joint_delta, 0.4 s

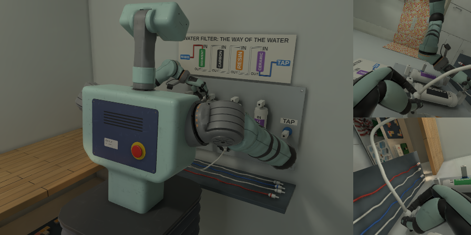R joints 53 34 -44 92 81 -77 -25, 543 -65 929, 42 -13 -90, 1 99 -14, 4, tips 13 28 104, 13 51 105, 6 38 52. L joints 65 41 -27 96 109 -78 -20, 545 53 1159, 41 -29 -86, 2 95 -31, 3, tips 12 -29 105, 13 -52 105, 6 -38 52. Torso joints 289. Camera -618 -493 1433, 82 49 -28, 52 -86 1

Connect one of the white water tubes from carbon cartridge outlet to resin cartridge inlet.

R504500502490509501486496t501514495i502486495m500500500 L524494489442561468499497t503485495i502514495m500500501
